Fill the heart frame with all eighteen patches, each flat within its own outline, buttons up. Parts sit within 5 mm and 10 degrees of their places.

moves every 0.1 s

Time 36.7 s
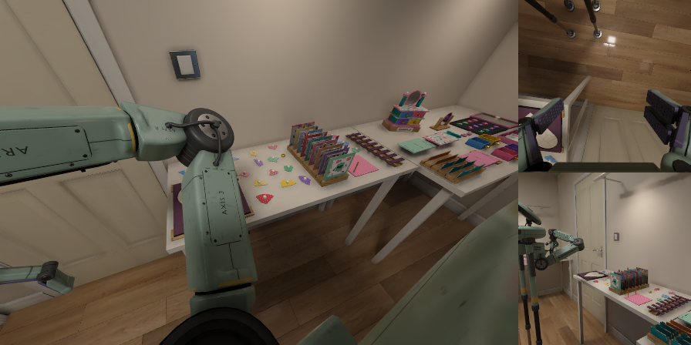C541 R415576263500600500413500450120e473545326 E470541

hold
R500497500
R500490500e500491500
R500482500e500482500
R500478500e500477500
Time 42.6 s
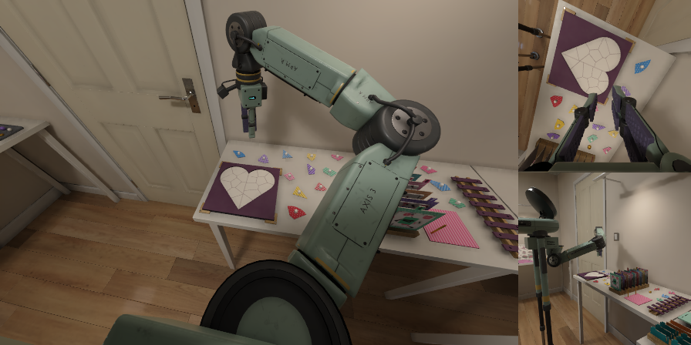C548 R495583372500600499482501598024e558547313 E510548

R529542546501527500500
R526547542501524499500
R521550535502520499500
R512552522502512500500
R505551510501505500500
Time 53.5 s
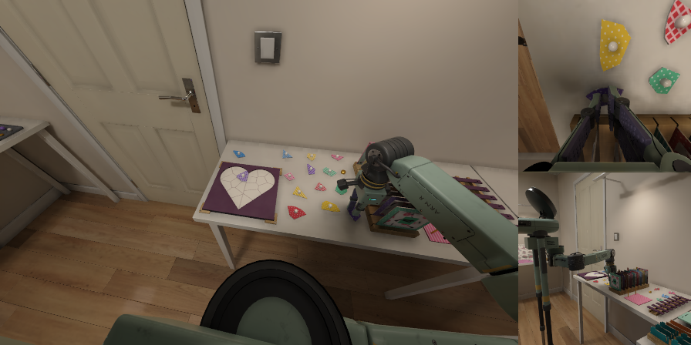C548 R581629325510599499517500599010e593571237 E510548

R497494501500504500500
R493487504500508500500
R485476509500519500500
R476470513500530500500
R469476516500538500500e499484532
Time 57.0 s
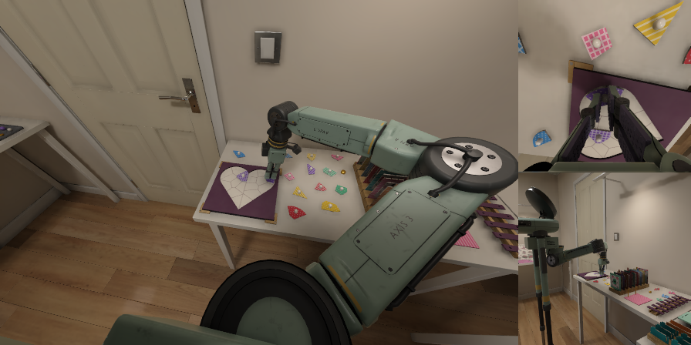C548 R511626363490599499504500400010e576552295 E510548

R502503500
R501502500
R500502500
R500501500
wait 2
R500501500500500500512
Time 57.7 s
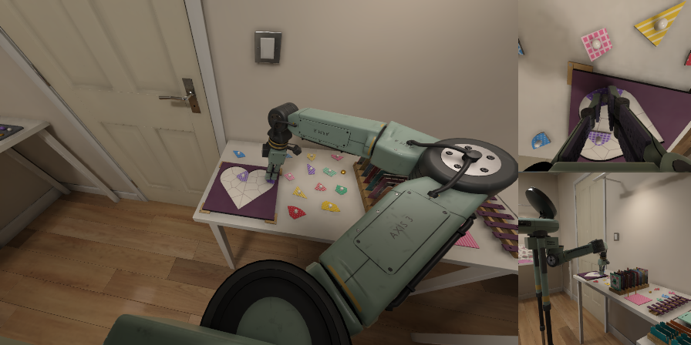C548 R512627363490599500504500400010e576553295 E510548

hold
hold
hold
R500499500
hold
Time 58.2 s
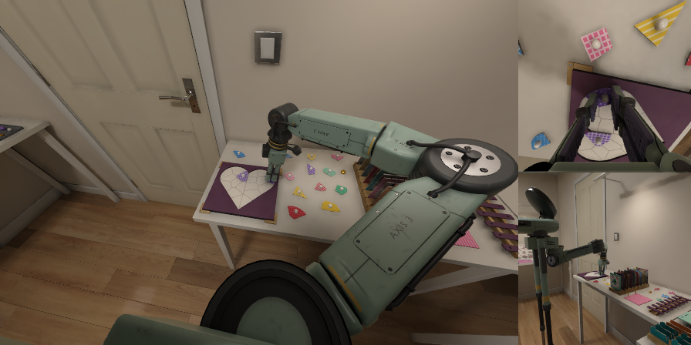C548 R512627363490599500504500400022e576553295 E510548

R500496500
R500491500
R501484499
R503479498500499500500
R512481493500494500500
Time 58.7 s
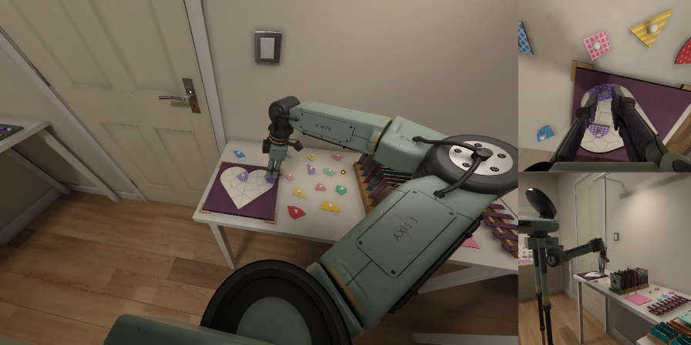C548 R512621362490599500505500400022e576550294 E510548

R525490485500488500500
R539498476500482499500e520508467
R549501469500476498500
R554500466501474497500
R556500466501474497500
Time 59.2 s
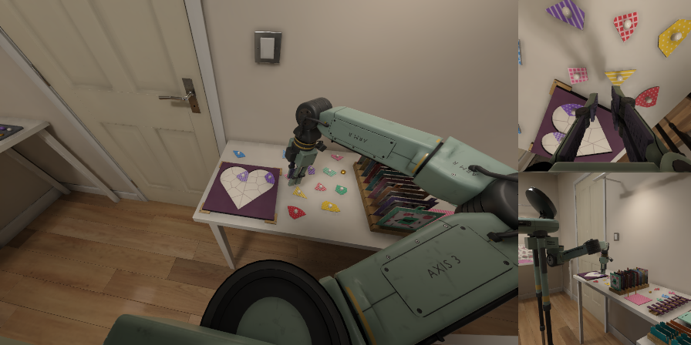C548 R533618349493600498539501408022e586552274 E510548

R556500466501474496500
R556501466502473496500
R549500470502476497500
R538501477501481497500
R524504486501488498500
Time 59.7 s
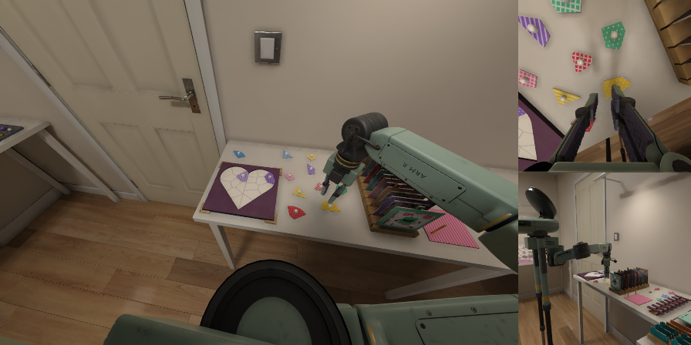C548 R558618334498600500572501431022e591557248 E510548

R510510494
R502513498
R500512500
R500508501
hold
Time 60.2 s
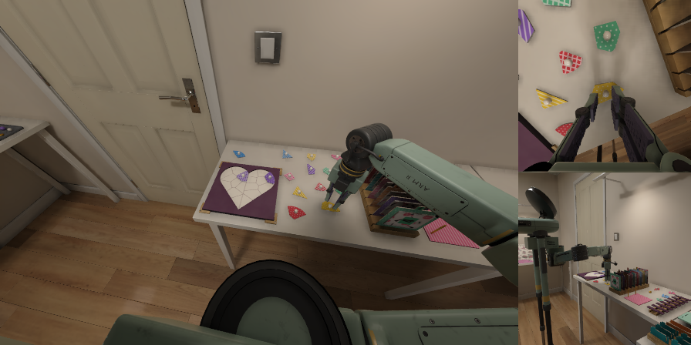C548 R562624331500600500577501436022e592559246 E510548

hold
hold
R500504499e501506500
R500509499
R500511499
